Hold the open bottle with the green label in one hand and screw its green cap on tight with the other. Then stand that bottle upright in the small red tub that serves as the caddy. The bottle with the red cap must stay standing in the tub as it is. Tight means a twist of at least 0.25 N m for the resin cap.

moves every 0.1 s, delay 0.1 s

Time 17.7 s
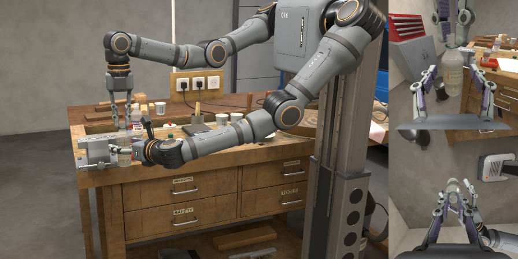C517 R444575521500600500597500526018e513530565 L445594521429513569570500572075e561561499

hold
hold
L502498500500500500460
L503498500500500500460
L502498500500500500460
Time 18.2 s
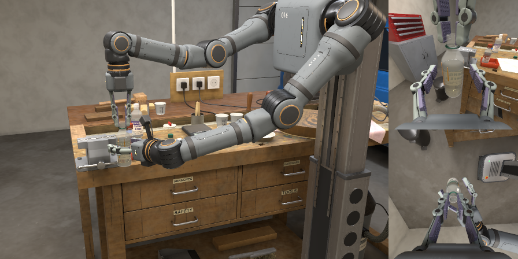C517 R444575521500600500597500526018e513530565 L444595521429514569570500572075e560560499

L502498501500500500466
hold
hold
hold
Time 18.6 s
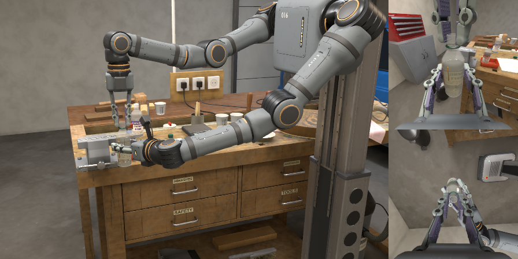C517 R444575521500600500597500526018e513529565 L444595521429514569570500572043e560560499

hold
hold
hold
hold
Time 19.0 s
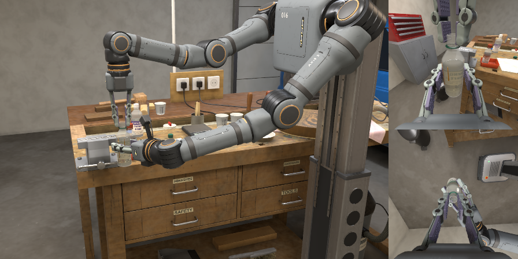C517 R444575521500600500597500526018e513529565 L444595521429514569570500572042e560560499

hold
L503498501
hold
hold
hold
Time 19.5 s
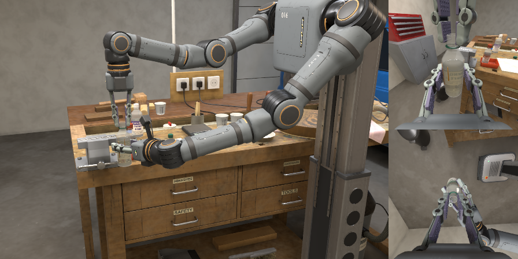C517 R444575521500600500597500526018e513529565 L444595521429514569570500572042e561560499

R502499501500500500524
hold
hold
hold
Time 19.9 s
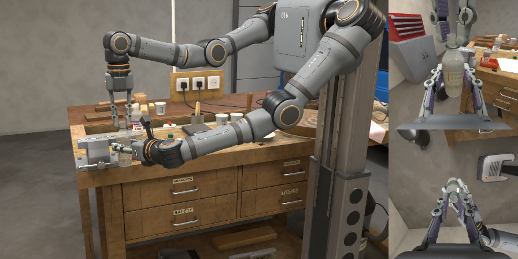C517 R444575521500600501597500526025e513529565 L444595521429514569570499572042e561560499

hold
hold
R503497501
R503493501
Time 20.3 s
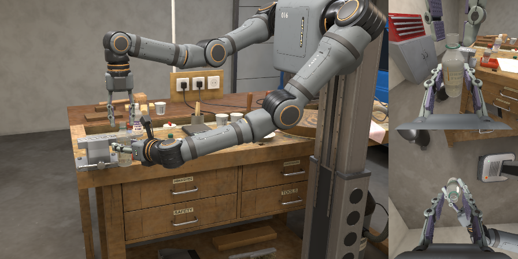C517 R444575521500600501597500526042e513529565 L444595521429514569570500572042e561560499

R502488504
R500485511499500501500
R497486522499501502500
R495492535499502503500
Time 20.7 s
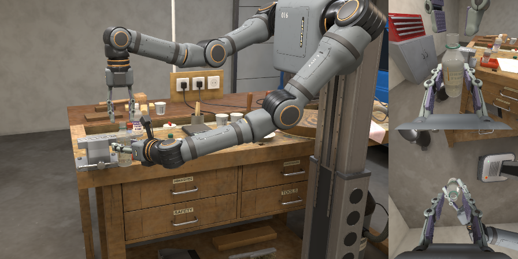C517 R444571523500600500597500526042e513529565 L444595521429514569570500572042e561560499

R494499546498502504500
R495508555497502505500
R497514560497503506500
R500518562497503505500
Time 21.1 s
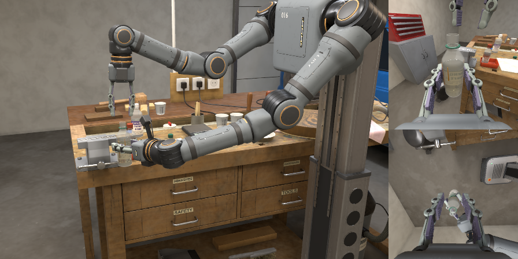C517 R441571539494600497597506523042e514540572 L444595521429514569570500572042e561560499

R504520562497503505500
R507521562498502504500
R510521561498502503500
R512521560498502501500
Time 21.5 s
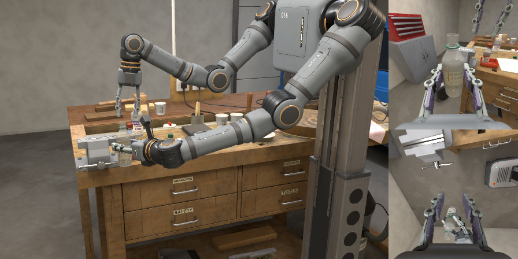C517 R441579560488599493597513519042e518554588 L444595521429514569570500572042e561560499

R514521560498502500500
R516521560499502499500
R517520560499502499500
R518519559500502498500
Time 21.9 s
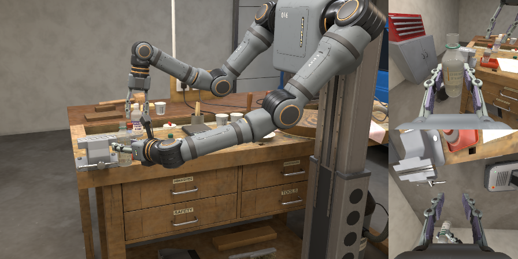C517 R445586581488599491598514517042e523561609 L444595521429514569570500572042e561560499

R519519559500502497500
R519519559501502497500
R519519559501502497500
R520519559501502497500
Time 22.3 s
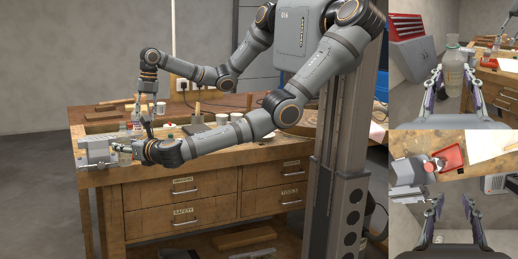C517 R451594602490599491598511514042e530561631 L444595521429514569570500572042e560560499

R520518559501502497500
R520518559501502496500
R519518559502502496500
R519519560502502497500
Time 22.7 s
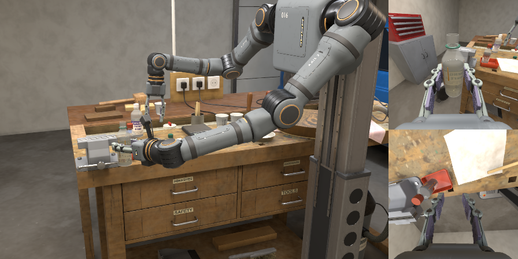C517 R457601623494600493599507512042e537552652 L444595521429514569570500572042e560560499

R519519560503502497500
R519518560503502497500
R518518559503502498500
R517519560503502498500
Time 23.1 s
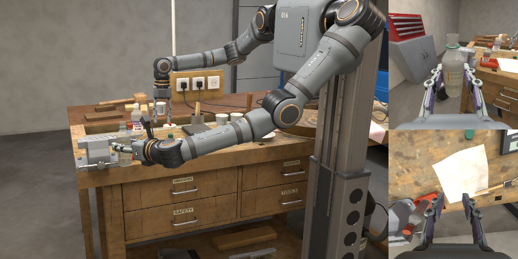C517 R462608644498600496599503510042e542539665 L444595521429514569570500572042e560560499

R515520560503503498500
R513520559
R511521555502502499500
R509520547502502500500
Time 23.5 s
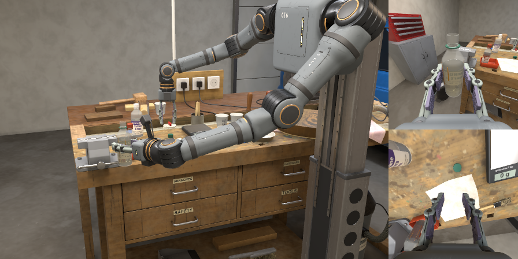C517 R466616666500600498600500507042e544532669 L444595521429514569570500572042e560560499

R507518535502502500500
R505514521
R503509510 L502498499
R502505503
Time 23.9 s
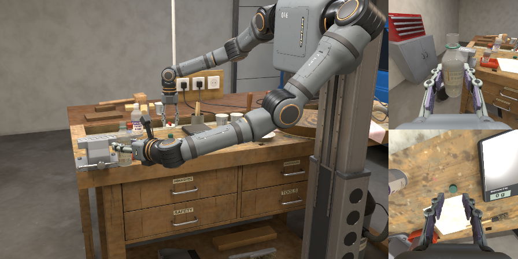C517 R467622678500600499600500505042e544535668 L444595522429514569570500572042e560560499

hold
hold
R502498499
hold
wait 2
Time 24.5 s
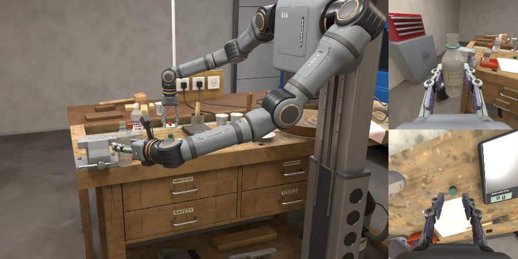C517 R467623678500600500600500505042e543537667 L444595521429514569570500572042e560560499

hold
R502498498
R502497497
hold
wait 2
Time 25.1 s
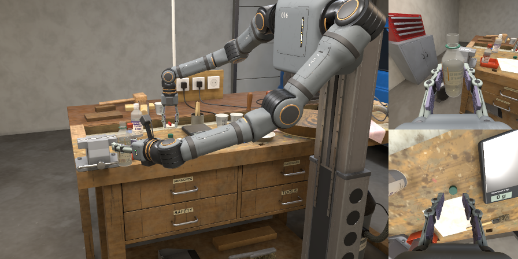C517 R467623678500600500600500505042e543537667 L444595521429514569570500572042e560560499

R502501499
R502505499
R502511498
R501515498
R501518498
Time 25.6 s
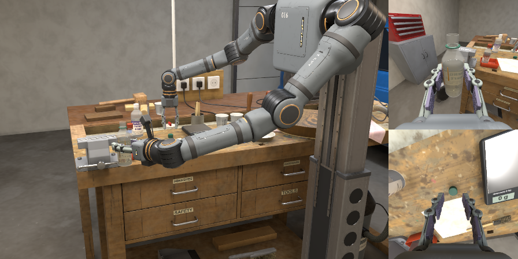C517 R467626677500600500600500505042e543539666 L444595521429514569570500572042e560560499

R501519498
R502517498
R502513499
R502508500
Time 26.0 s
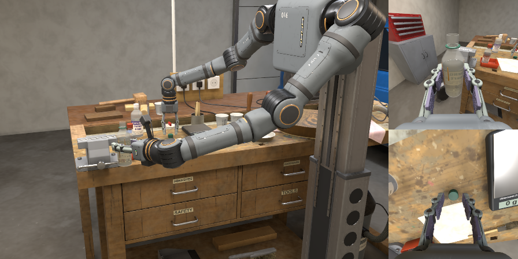C517 R467633677500600500600500505042e542545661 L444595521429514569570500572042e560560499

R502505500
hold
R502500499
hold
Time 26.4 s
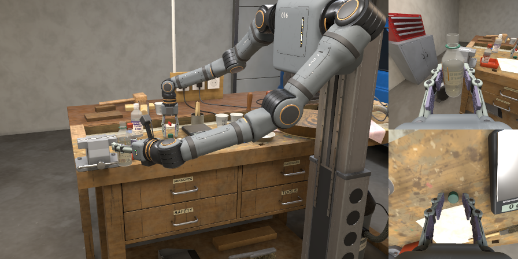C517 R467635677500600500600500505042e541546659 L444595521429514569570500572042e560560499

R502498499501500500478
R502498499
hold
hold
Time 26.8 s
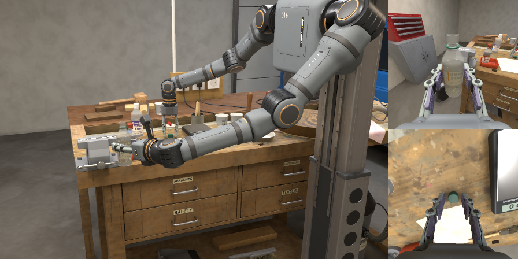C517 R467635677500600500600500505033e541547659 L444595521429514569570500572042e560560499

hold
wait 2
R502498500500500501495
hold
hold
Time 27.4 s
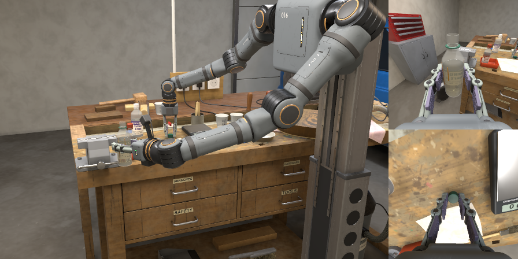C517 R467635677500600501600500505024e541546659 L444595521429514569570500572042e560560499

hold
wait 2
R501494498
R501489497500499500500
R501481490500497500500
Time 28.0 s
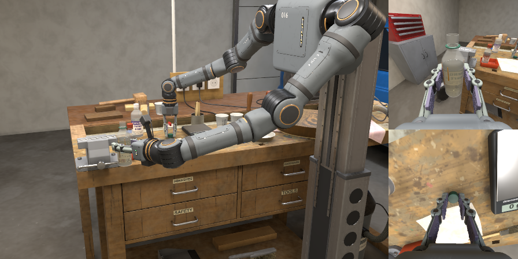C517 R467634677500600500600500505023e541546660 L444595521429514569570500572042e560560499

R501474482500493500500
R499469468499489501500
R497467457499485501500
R495467448499483502500
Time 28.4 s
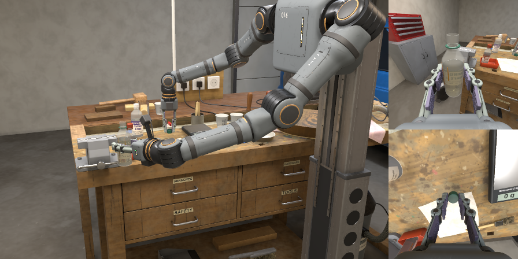C517 R467626670499600501599501514023e544542664 L444594521429514569570500572042e560560499

R492468443499482503500
R490470440499482504500
R488470440499483504500
R487471439500484504500
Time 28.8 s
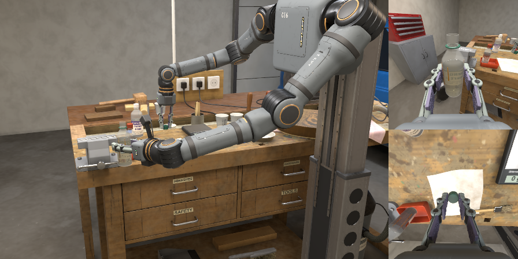C517 R464616650495600500594505535023e545538667 L444595521429514569570500572042e560560499

R487471440500485504500
R486472440500485505500
R485472440500486505500
R484472440501486505500
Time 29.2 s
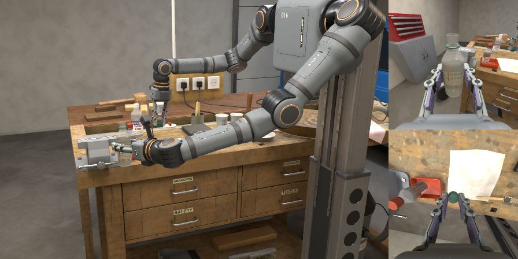C517 R459606630490600498585509552023e542547660 L444595521429514569570500572042e560560499

R484471440501486505500
R484471440501486505500
R484472441501486505500
R484472441502486505500
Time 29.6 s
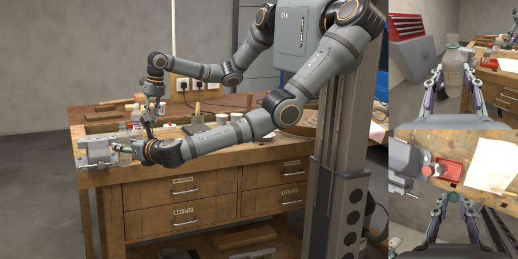C517 R453597609485599497575513565023e536558643 L444595521429514569570500572042e560560499

R484472441502486504500
R484471440503486504500
R485471440503486503500
R486471440503485503500
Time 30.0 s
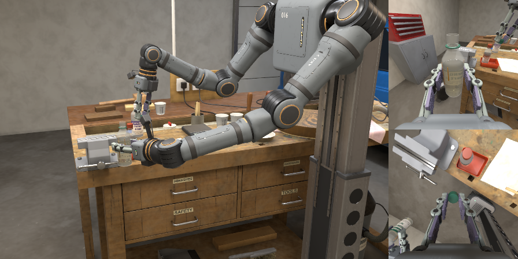C517 R447587588481598497562514577023e529564620 L444595521429514569570500572042e560560499

R486471440503485502500
R487472440503484501500
R489472440503484500500
R491472440504483499500
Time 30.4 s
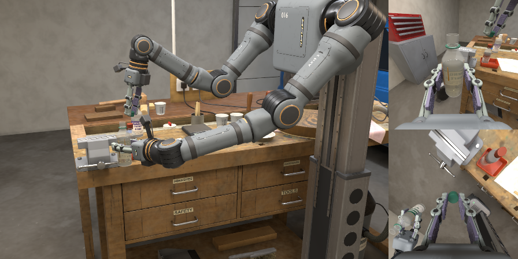C517 R442578567480598497546512588023e522560596 L444595521429514569570500572042e561560499

R492472440504482498500
R495474439504480496500
R499476438503478494500
R505479439503475492500
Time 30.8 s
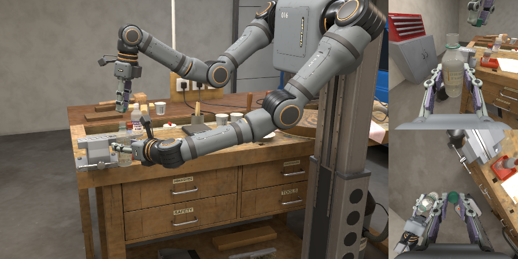C517 R439569546485599499526505597023e517548578 L444595521429514569570500572042e561560499

R510484442503474491500
R513491450502475491500
R514498461501479492500
R512505475500485495500
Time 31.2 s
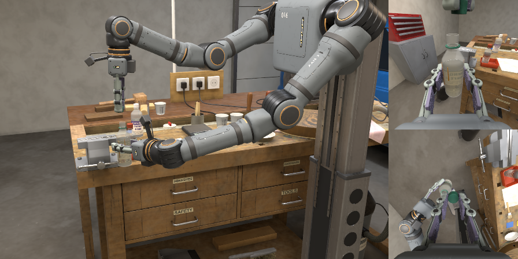C517 R442564526496600501496499600023e513532567 L444595521429514569570500572042e561560499

R509508487500491497500
R506508495
R503506499
hold
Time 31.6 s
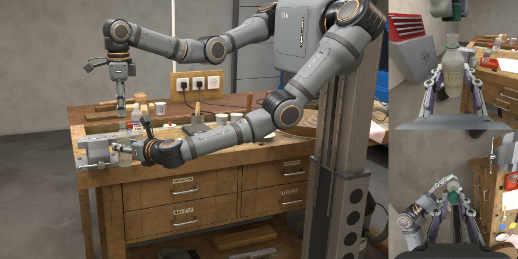C517 R445567521500600501485499599023e512527564 L444595521429514569570500572042e561560499

hold
hold
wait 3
R503499502
R503499503
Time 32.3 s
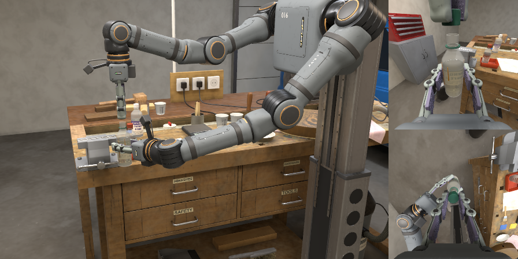C517 R445568521500600501485499599023e512527564 L444595521429514569570500572042e561560499

R503499504
hold
R502499502
hold
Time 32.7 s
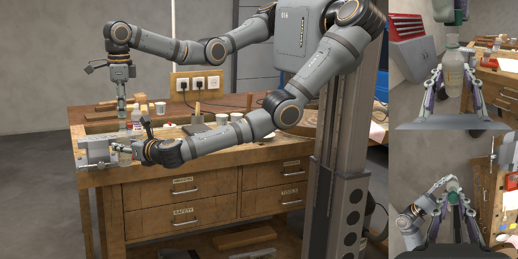C517 R445568521500600501485499599023e513528564 L444595521429514569570500572042e561560499

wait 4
R503499501
R503500501
R503502500
R502504500
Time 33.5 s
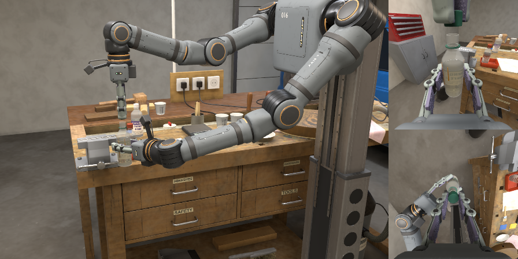C517 R445568521500600501485499599023e513528564 L444595521429514569570500572042e561560499

R502505500
R502506501
R502506501
R502505501
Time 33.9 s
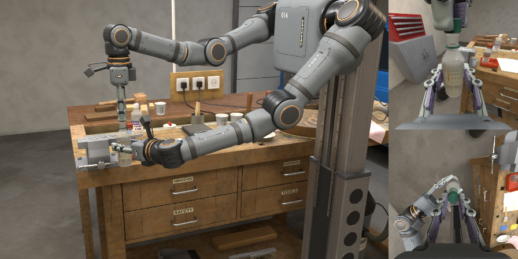C517 R445570521500600501485499599023e513528564 L444595521429514569570500572042e561560499

R502504501
hold
hold
hold
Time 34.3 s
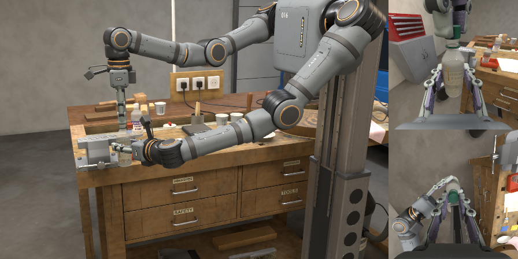C517 R445572521500600501485499599023e513529564 L444595521429514569570500572042e561560499

R503499501
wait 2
R502500501500500500490
R502502501
R502503501
